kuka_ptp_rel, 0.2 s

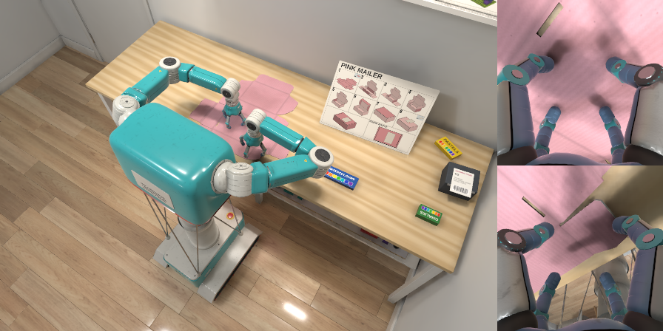R joints 65 48 -59 133 79 -92 -91, 319 -130 52, -1 14 -99, -100 -7 0, 75, tips 0 -44 123, 52 0 123, 0 44 123, -44 0 123. L joints 80 30 -74 97 -100 87 86, 429 51 16, 0 0 -100, 100 7 0, 75, tips 0 44 123, 45 0 124, 0 -44 124, -43 0 123. Torso joints 323. Base. Camera -380 -684 1322, 41 34 -84, 58 -82 -5

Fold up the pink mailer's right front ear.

R: PTP_REL {A1 1.50, A2 -0.95, A3 0.94, A4 -0.39, A5 1.77, A6 -0.65, A7 1.07}
R: GRIP(75.8)
R: SET_index({index_x -2.9, index_y 0.0, index_z -1.5})
L: GRIP(76.1)
